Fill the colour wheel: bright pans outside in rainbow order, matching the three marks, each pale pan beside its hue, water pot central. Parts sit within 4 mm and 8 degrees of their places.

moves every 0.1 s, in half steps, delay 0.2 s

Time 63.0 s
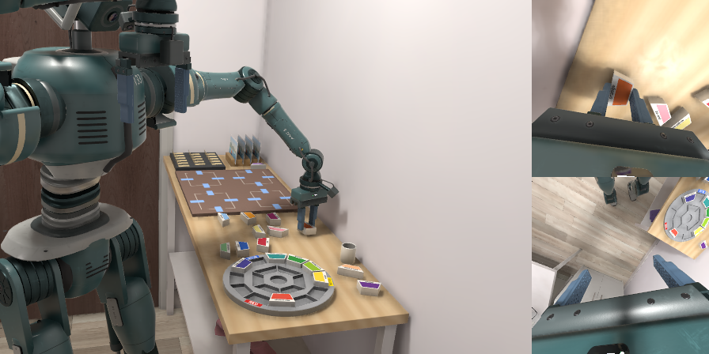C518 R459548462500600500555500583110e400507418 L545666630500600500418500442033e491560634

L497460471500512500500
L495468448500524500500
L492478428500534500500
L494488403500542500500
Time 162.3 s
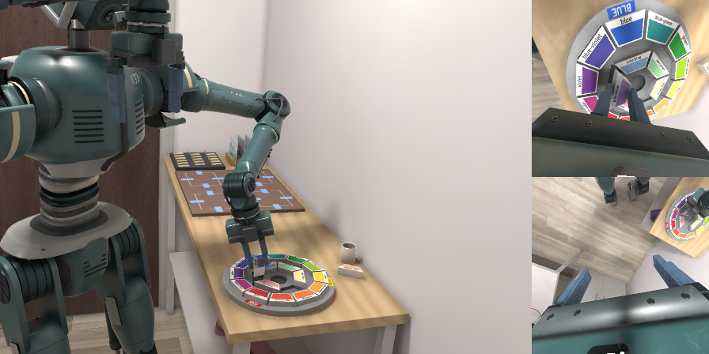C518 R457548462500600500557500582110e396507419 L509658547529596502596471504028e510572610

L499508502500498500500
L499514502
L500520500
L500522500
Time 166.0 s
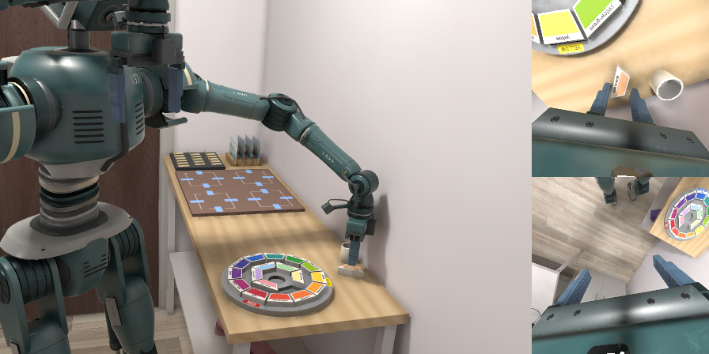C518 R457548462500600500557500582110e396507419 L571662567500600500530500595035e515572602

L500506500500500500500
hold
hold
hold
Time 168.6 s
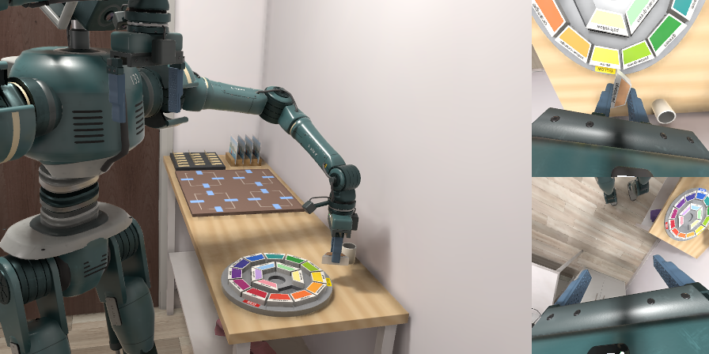C518 R457548462500600500557500582110e396507419 L555655555500600500497500600026e513568608

L414504435500446500500
L431508446500456500500e510510476
L451510465499470502500e508506480
L470512479499482502500
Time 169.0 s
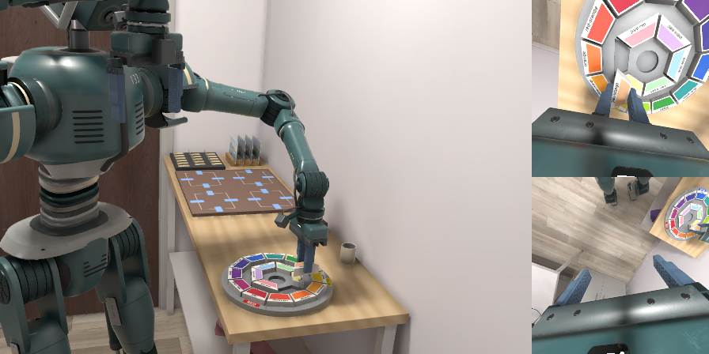C518 R457548462500600500557500582110e396507419 L534656540501600500457500590026e514570606

L487512490500490500500
L497512497
L500510500
L500508500
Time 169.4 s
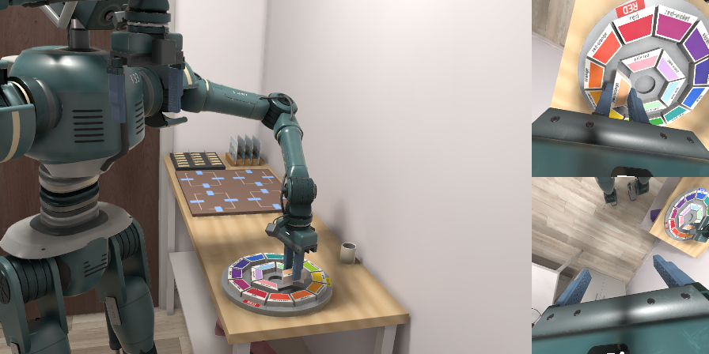C518 R457548462500600500557500582110e396507419 L529658536500600500446500584026e515571602

hold
hold
hold
L496502499
L494504498
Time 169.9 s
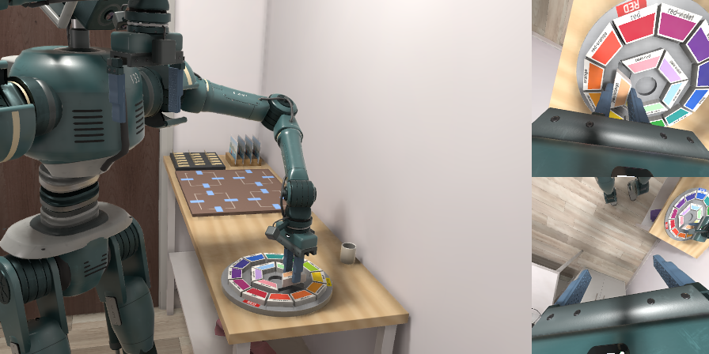C518 R457548462500600500557500582110e396507419 L529660536500600500446500584026e515572602

L494506498
L494510498
L498516499
L500518500
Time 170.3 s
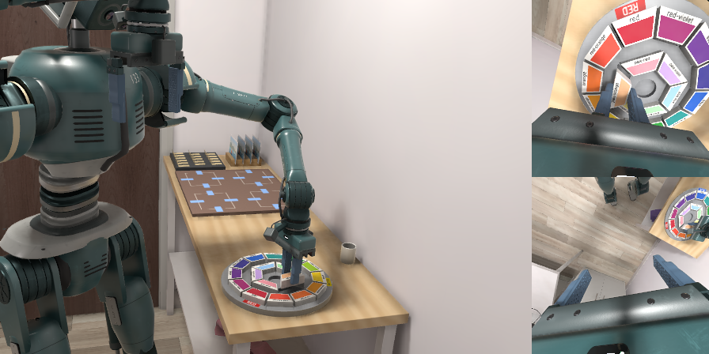C518 R457548462500600500557500582110e396507419 L528661536500600500446500584026e515573601

L500520500
L500518500
L500514500
L500510500
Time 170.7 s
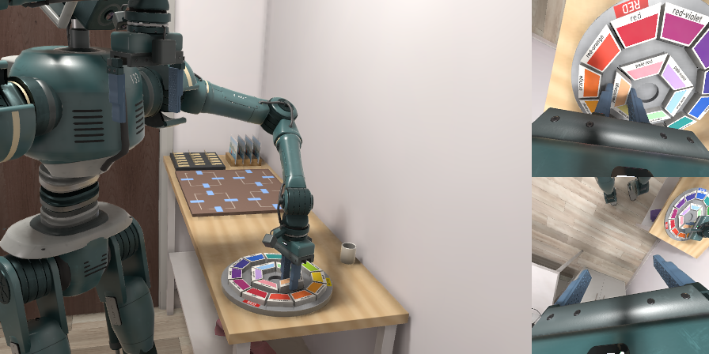C518 R457548462500600500557500582110e396507419 L528665535500600500446500584026e515574600

L500506500
hold
hold
L500500500500500500510
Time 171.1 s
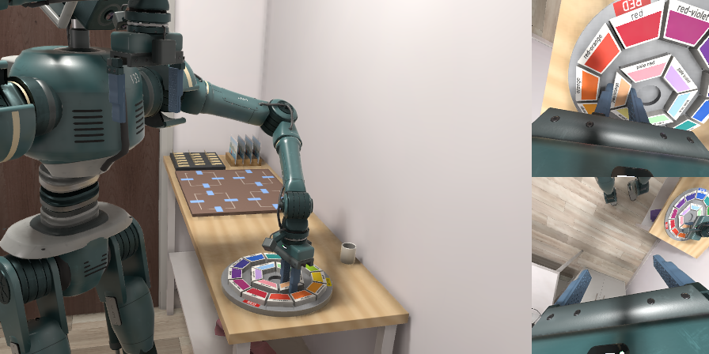C518 R457548462500600500557500582110e396507419 L528667535500600500446500584026e515575600

L500500500500500500509
hold
hold
L500498500
L500492500
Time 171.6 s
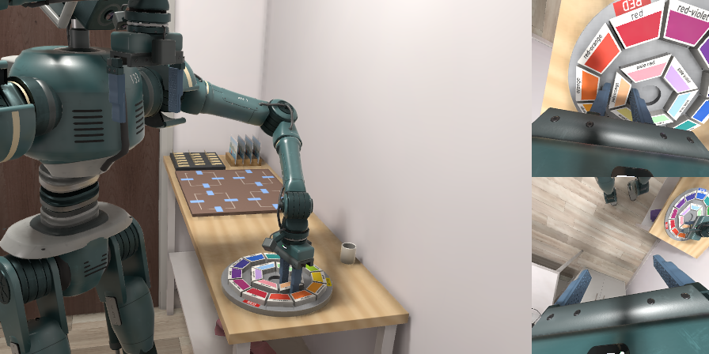C518 R457548462500600500557500582110e396507419 L528667535500600500446500584035e515575600

L500484500
L500476500
L501470503500500500519
L508464512500502500500
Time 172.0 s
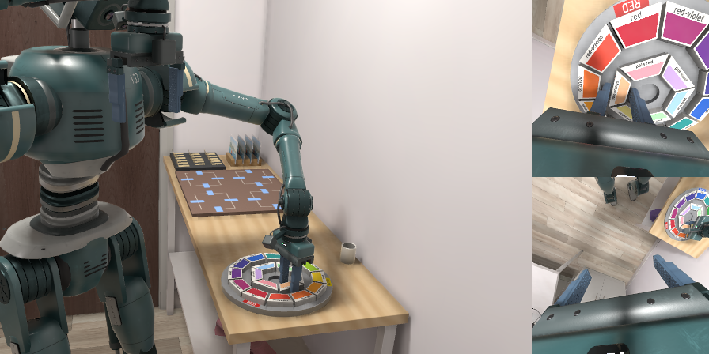C518 R457548462500600500557500582110e396507419 L528665535500600500446500584035e515575600

L519462523501504498500
L536466540502506494500
L550472559502508494500
L567476579503510493500
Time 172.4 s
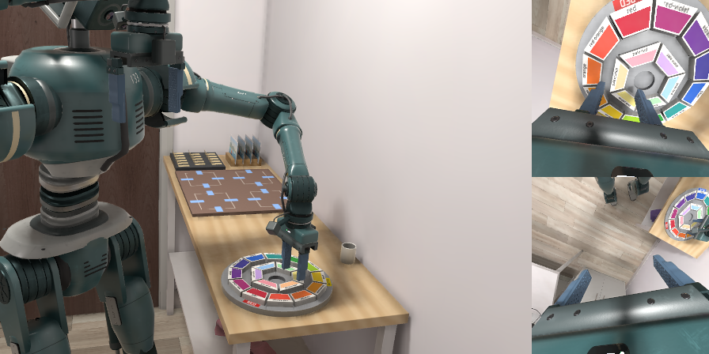C518 R457548462500600500557500582110e396507419 L531657539502600500448501586054e514571604

L579482592504510489500
L584492596504512489500
L583498598504512489500
L583502598506512490500
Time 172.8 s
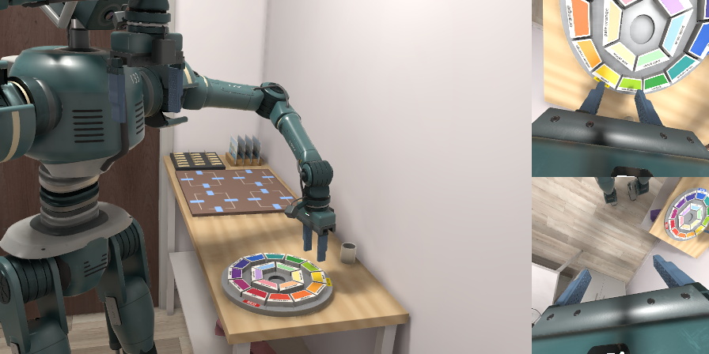C518 R457548462500600500557500582110e396507419 L546652557508600503455501589054e509566614

L582502596506512490500
L572504583506510491500
L557508566506508491500e499492502
L540510546503506493500e503496497
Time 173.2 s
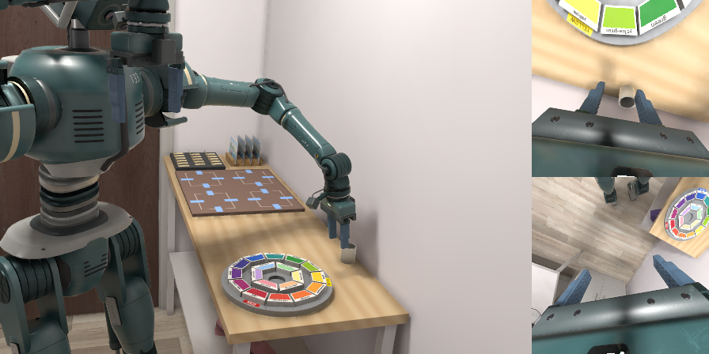C518 R457548462500600500557500582110e396507419 L564652578516599506463501593054e506565619

L526510528501504496500
L510514513
L504512501
L500510500
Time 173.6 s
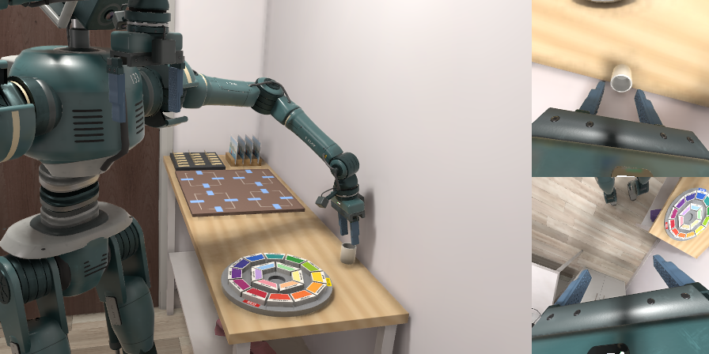C518 R457548462500600500557500582110e396506419 L571655587519598507467500594054e506564619

L498508499
hold
L500500500
hold
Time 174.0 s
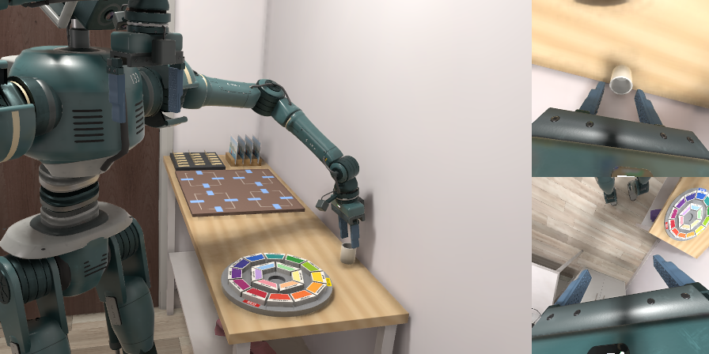C518 R457548462500600500557500582110e396507419 L571657587519598507467500594054e506565618

hold
L500504500
L498510499
L498516499
L497520501
L497528501
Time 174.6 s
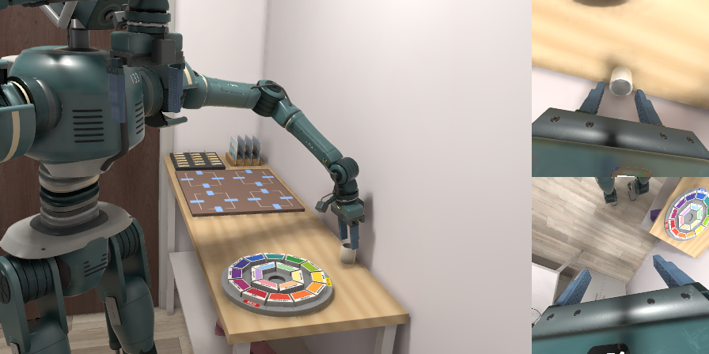C518 R457548462500600500557500582110e396507419 L571658587519598507467500594054e507566618

L500530500
L501520498
L500510500500500500483
L500504500
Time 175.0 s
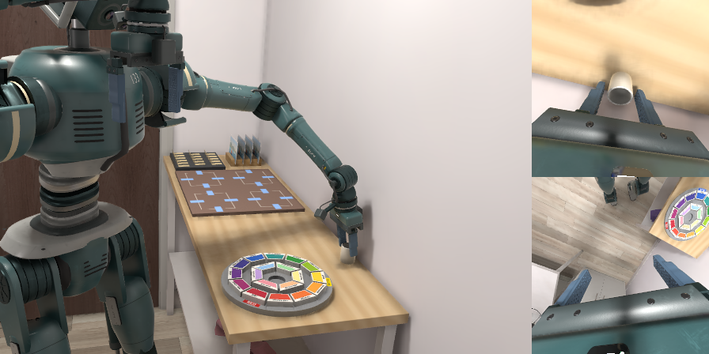C518 R457548462500600500557500582110e396507419 L571664587519598507467500594054e508568616

L500502500
hold
hold
L500492500
L500482500
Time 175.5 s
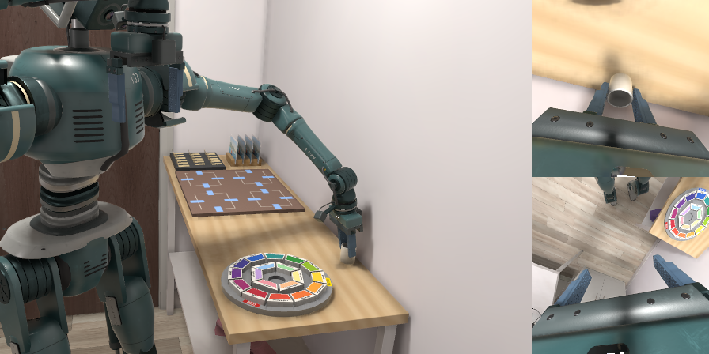C518 R457548462500600500557500582110e396507419 L571664587519598507467500594041e508568616

L500470500
L498462499
L490458492
L479460483
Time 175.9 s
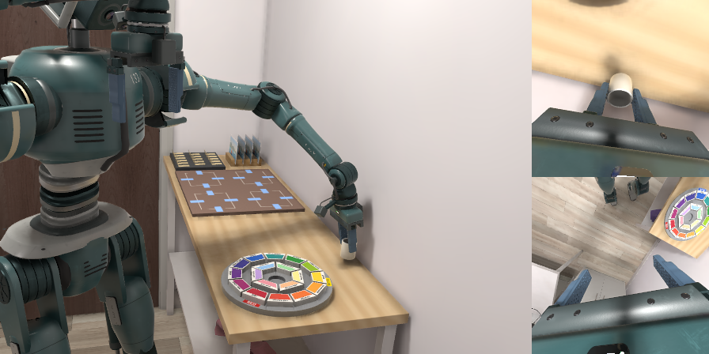C518 R457548462500600500557500582110e396507419 L571660587519598507467500594041e507567617

L461468469
L443476453
L422488436
L409496427
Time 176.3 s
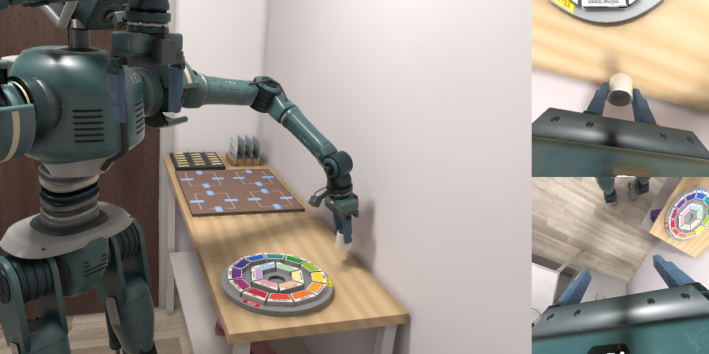C518 R457548462500600500557500582110e396507419 L565652582520598507467500594041e504564621

L403500424
L404500423
L402500422e521506474
L405500425e524514467
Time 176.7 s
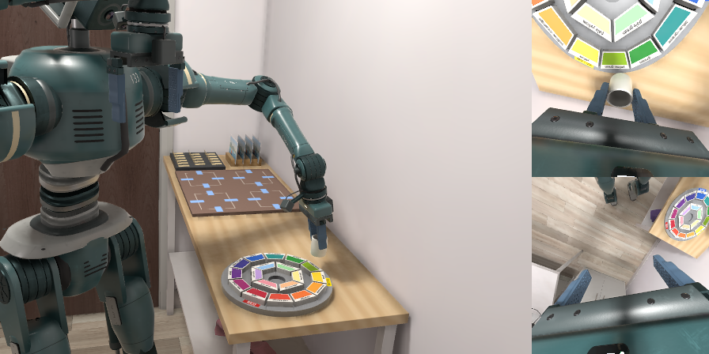C518 R457548462500600500557500582110e396507419 L545651566520598507467500594041e503563622

L418504435e526516463
L432510449e522518466
L455510462
L472512478
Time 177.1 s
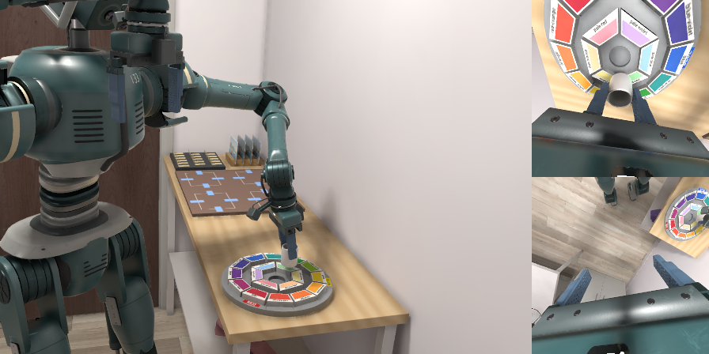C518 R457548462500600500557500582110e396507419 L526652551520598507467500594041e508566616

L489512491
L497512497
L500510500
L500508500
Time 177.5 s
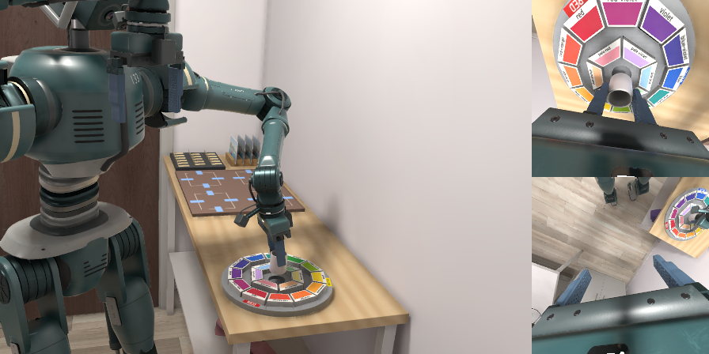C518 R457548462500600500557500582110e396507419 L520654546520598507467500594041e511569611

hold
hold
hold
L500506500
L501512503
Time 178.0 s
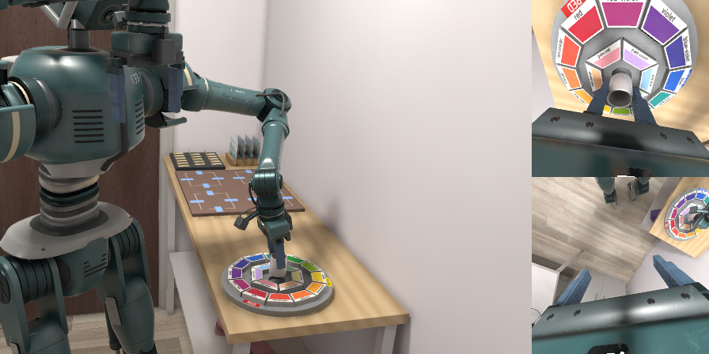C518 R457548462500600500557500582110e396507419 L520656546520598507467500594041e511570610

L501518503
L500520500
L500520500
L500518500
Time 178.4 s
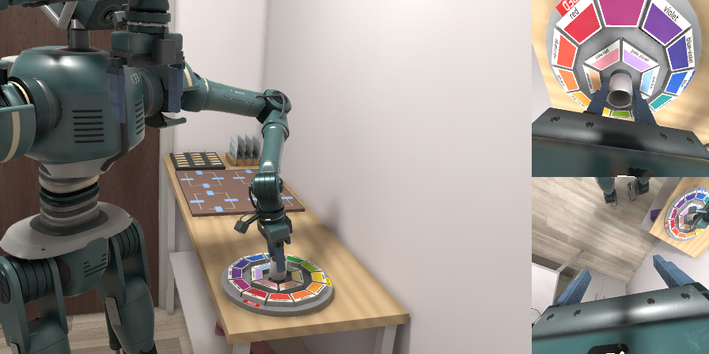C518 R457548462500600500557500582110e396507419 L521659547520598507467500594041e511571610

L500516500
L500512500
hold
hold
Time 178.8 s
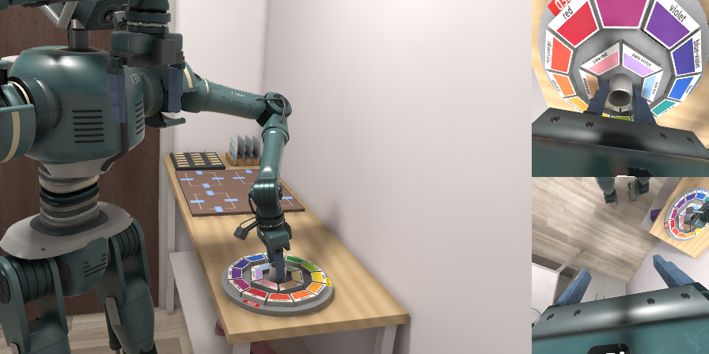C518 R457548462500600500557500582110e396507419 L521662547520598507467500594041e511573609

L500500500500500500512
hold
hold
hold
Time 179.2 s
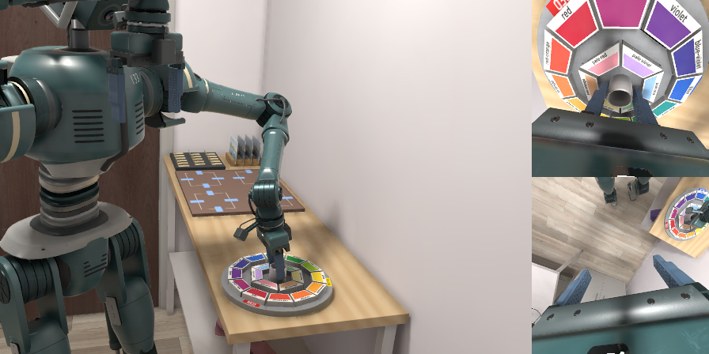C518 R457548462500600500557500582110e396507419 L521663547520598507467500594049e511573609

L500498500
L500488500
L500478500
L500468500
L500458500500500500540
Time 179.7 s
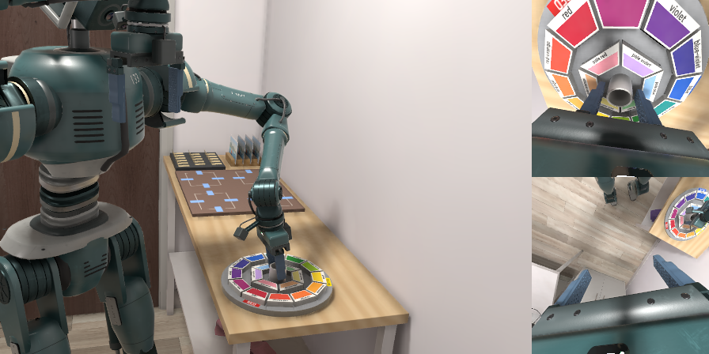C518 R457548462500600500557500582110e396507419 L521662547520598507467500594053e511572609

L496446499499500502540
L491434496500500504540
L478418491498500510532
L462408487494500515500
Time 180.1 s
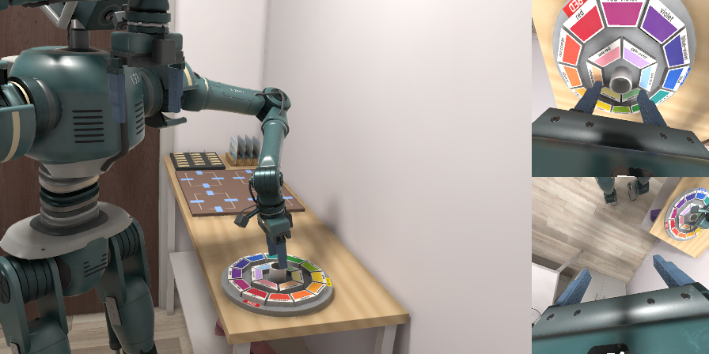C518 R457548462500600500557500582110e396507419 L520653546519598506467500594068e510569612

L452414485493500517500
L452428485494500519500
L460446486495500517500
L470466490497500514500
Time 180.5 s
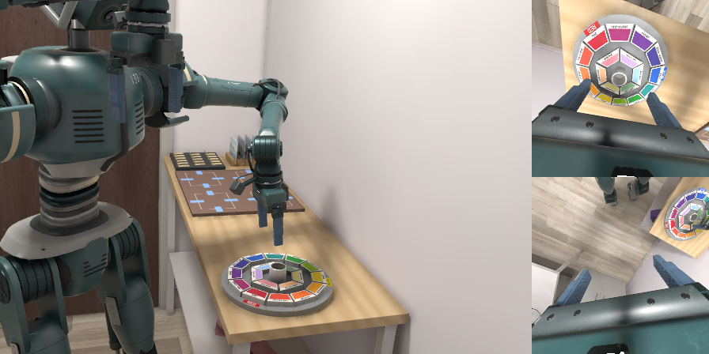C518 R457548462500600500557500582110e396507419 L513634544510599503467501594100e509563616

L483484495
hold
hold
L501500498
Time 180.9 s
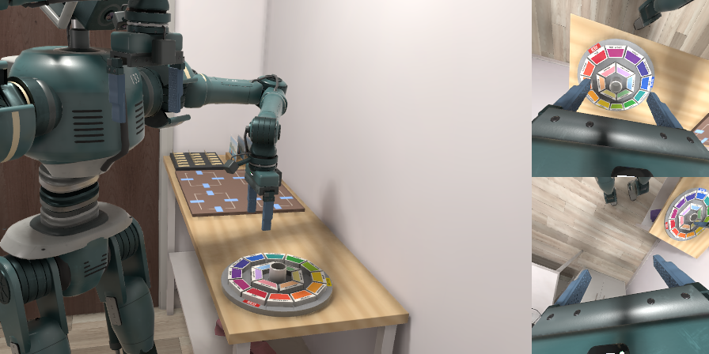C518 R457548462500600500557500582110e396507419 L506625542500600500467500594100e509561616

hold
hold
hold
hold
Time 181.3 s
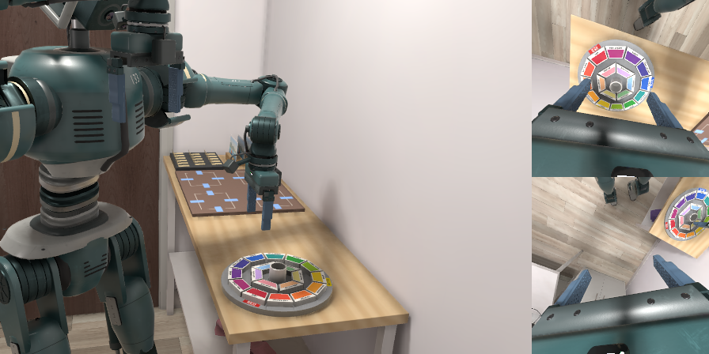C518 R457548462500600500557500582110e396507419 L506625541500600500467500594100e509561616

hold
hold
hold
hold
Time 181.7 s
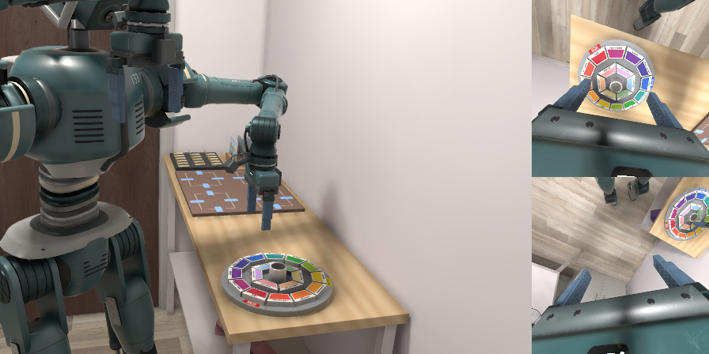C518 R457548462500600500557500582110e396507419 L506625541500600500467500594100e509561616

hold
hold
hold
hold
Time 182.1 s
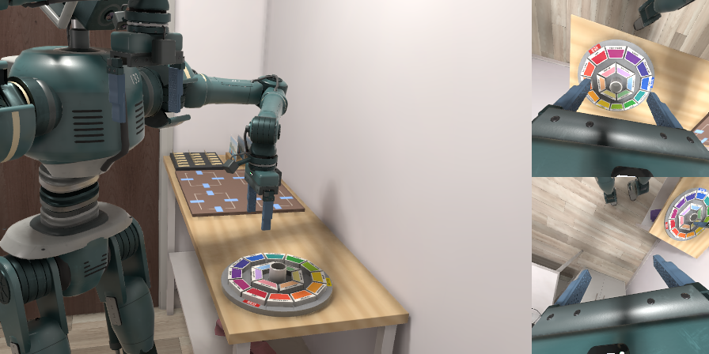C518 R457548462500600500557500582110e396507419 L506625541500600500467500594100e509561616

done
